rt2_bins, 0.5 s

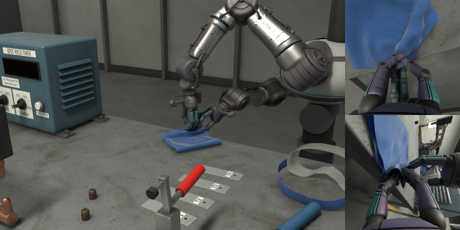R 289 252 886, 31 90 -31, 18 26 95, 0, tips 0 -4 97, 8 3 99, -8 5 98. L 305 277 890, 0 0 -100, 91 -42 0, 0, tips 0 5 96, 8 -2 97, -8 0 96. Camera -191 1132 1272, 51 -79 -33, -84 -54 -2

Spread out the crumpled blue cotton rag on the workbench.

0 128 128 128 128 128 128 255 128 128 128 128 128 128 128 128 128 128 128 128 128 128 128 205 128 148 135 128 108 133 128 109 133
